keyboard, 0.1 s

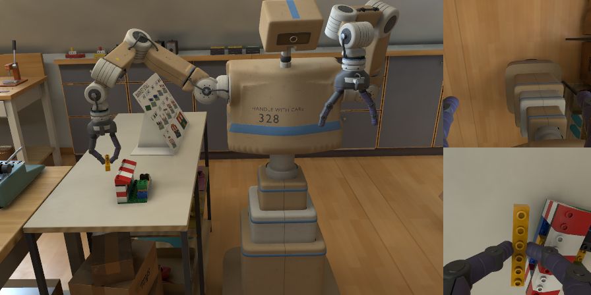R -407 550 1271, -1 100 0, 96 1 27, 9, tips 0 -11 145, 0 15 146. L 346 373 1091, 0 100 0, -100 0 1, 126, tips 0 75 146, 0 -74 147. Base. Camera 666, -1 38 93, 100 3 0

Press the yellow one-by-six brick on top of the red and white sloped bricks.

R> d14 r3 s5 e4 x9
